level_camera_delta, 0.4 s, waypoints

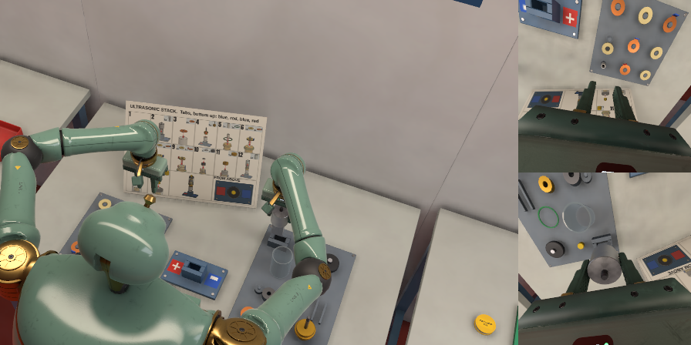R 164 1477 979, 0 100 0, -94 0 35, 50. L -210 1444 1037, -1 100 -1, -94 0 33, 32. Base. Camera 1641, 6 79 60, 100 -7 0

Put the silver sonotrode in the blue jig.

R399496451499500500490 L504596497501500500500 B500500500
